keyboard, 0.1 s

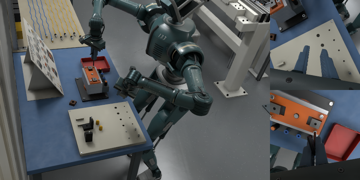R -95 994 1405, 0 100 0, -81 0 58, 5. L 70 999 1123, -17 88 45, 91 31 -26, 24. Base. Camera 1155, 9 65 76, 99 -13 0

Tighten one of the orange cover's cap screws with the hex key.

R> f3 x5
